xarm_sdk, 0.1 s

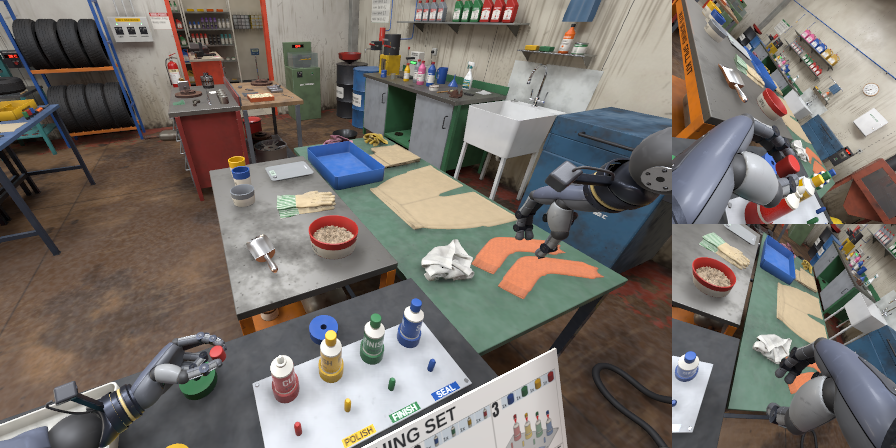R 537 -343 1221, 1 0 -100, 100 4 1, 32, tips 15 23 124, 24 71 126, 6 71 125, -10 41 66, -22 40 59. L 446 223 1025, 14 -99 0, -99 -14 0, 18, tips 15 -30 124, 24 -63 125, 6 -64 125, -10 -43 56, -22 -42 51. Base. Head 0 35. Camera 138 0 1539, 82 0 -57, 0 -100 0
right.set_servo_cartesian([537.1, -343.3, 1221.2, 179.5, -0.1, 92.4])
right.set_gripper_position(287)
right.move_thumb(15.4, 23.3, 124.4)
right.move_index(23.8, 70.7, 125.5)
right.move_middle(6.3, 70.7, 124.9)
right.move_ring(-9.8, 40.7, 65.6)
right.move_little(-21.6, 39.5, 59.5)
left.set_servo_cartesian([446.0, 222.8, 1025.3, 66.2, -89.9, 31.9])
left.set_gripper_position(163)
left.move_thumb(15.1, -30.3, 123.7)
left.move_index(23.6, -63.1, 124.8)
left.move_middle(5.7, -64.1, 124.6)
left.move_ring(-10.0, -42.8, 56.1)
left.move_little(-22.0, -41.9, 50.8)
base.move(0.0, 0.0, 0.0)
head.move(0.0, 35.1)

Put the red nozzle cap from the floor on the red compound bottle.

right.set_servo_cartesian([537.2, -343.3, 1221.1, 179.5, -0.1, 92.4])
right.set_gripper_position(288)
right.move_thumb(15.5, 24.0, 124.5)
right.move_index(23.7, 70.7, 125.5)
right.move_little(-21.6, 39.6, 59.3)
left.set_servo_cartesian([446.1, 219.9, 1025.1, 62.0, -89.7, 36.1])
left.set_gripper_position(34)
left.move_thumb(16.2, -38.8, 122.0)
left.move_index(22.8, -57.5, 123.1)
left.move_middle(6.1, -60.7, 123.7)
left.move_ring(-10.1, -43.1, 56.0)
left.move_little(-21.7, -41.9, 50.7)
head.move(0.1, 35.1)
